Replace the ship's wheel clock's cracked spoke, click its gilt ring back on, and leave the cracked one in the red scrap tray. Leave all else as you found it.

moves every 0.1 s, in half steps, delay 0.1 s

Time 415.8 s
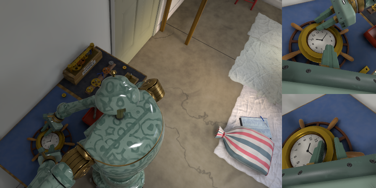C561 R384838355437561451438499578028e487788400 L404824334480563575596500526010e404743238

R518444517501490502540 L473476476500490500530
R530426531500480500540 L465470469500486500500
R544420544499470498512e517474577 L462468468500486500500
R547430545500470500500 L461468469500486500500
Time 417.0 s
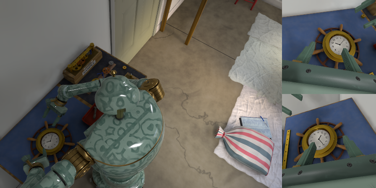C561 R396816367451561437421498561070e493783420 L389812321466563570590500544070e405720238

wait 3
L503500501
hold
L500500500
hold
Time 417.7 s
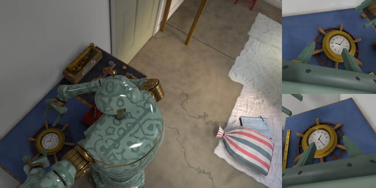C561 R395816367451561437421498561070e493783420 L389812321466563570590500544070e405721238

hold
hold
hold
hold
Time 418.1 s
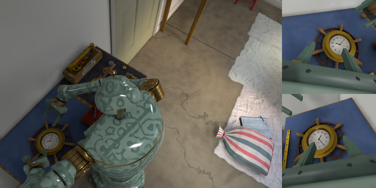C561 R395816367451561437421498561070e493783420 L389812321466563570590500544070e405721238

hold
hold
hold
hold
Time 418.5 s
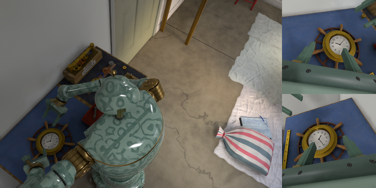C561 R395816367451561437421498561070e493783420 L389812321466563570590500544070e405721238

done
